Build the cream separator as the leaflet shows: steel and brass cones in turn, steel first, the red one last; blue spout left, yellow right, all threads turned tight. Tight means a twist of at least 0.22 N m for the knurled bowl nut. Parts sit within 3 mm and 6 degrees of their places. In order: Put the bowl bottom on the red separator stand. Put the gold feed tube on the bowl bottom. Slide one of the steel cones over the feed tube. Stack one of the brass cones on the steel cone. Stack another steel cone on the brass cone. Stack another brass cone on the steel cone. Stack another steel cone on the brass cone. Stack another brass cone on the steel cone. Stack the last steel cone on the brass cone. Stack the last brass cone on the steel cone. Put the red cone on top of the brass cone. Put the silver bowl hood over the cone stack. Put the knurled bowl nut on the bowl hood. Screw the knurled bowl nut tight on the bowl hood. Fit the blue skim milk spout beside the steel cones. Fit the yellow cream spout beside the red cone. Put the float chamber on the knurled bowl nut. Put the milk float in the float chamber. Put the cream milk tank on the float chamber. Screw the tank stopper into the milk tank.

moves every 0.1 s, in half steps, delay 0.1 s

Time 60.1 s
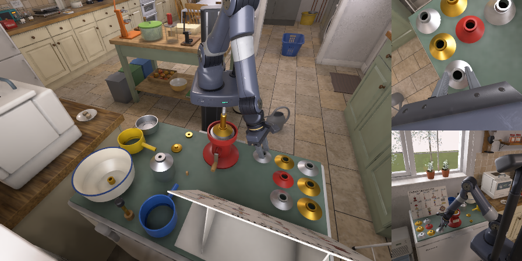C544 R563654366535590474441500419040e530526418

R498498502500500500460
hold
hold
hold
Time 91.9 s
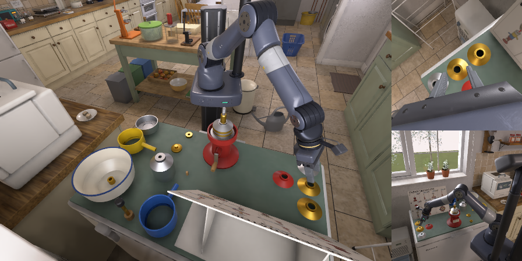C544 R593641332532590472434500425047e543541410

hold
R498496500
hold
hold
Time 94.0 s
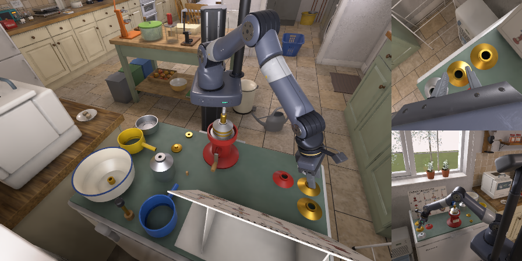C544 R596649330533590471434500425040e545546408

R498520502500500500500
R498510502
R498502502
hold
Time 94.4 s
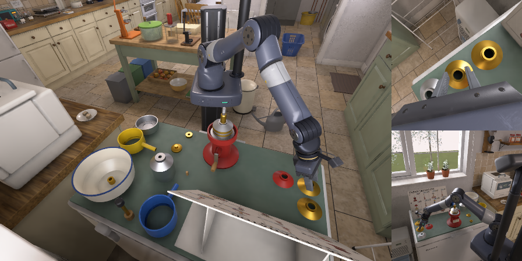C544 R596653330533590471434500425040e546549406

R498498502500500500460
hold
R498498502
hold
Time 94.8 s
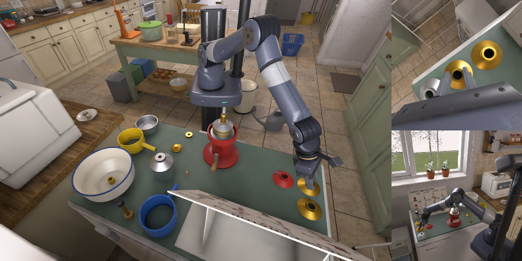C544 R596653330533590471434500425030e546549406

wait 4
R496478503
R495456505
R483430509
R470416517
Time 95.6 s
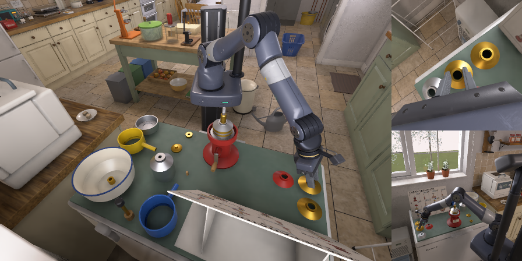C544 R596649331533590471434500425029e545546408

R455408524
R448410529
R443416532
R439418535
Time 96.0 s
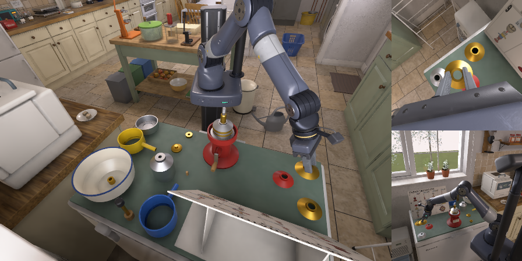C544 R587630335533590471434500425029e538531416

R437422537
R435422535
R433422536
R433422538
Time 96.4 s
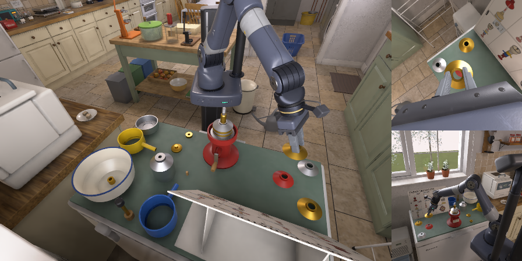C544 R573613342533590471434500425029e528518428

R433426538
R429428538
R425436539
R422442542
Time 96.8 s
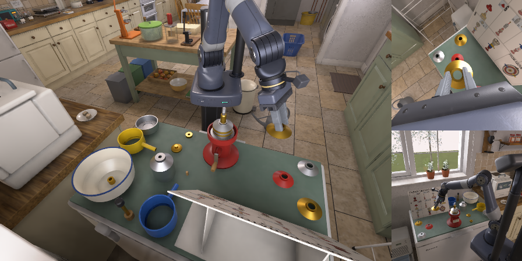C544 R560598349533590471434500425029e519509441

R417452547
R413464547
R409480550
R409492550
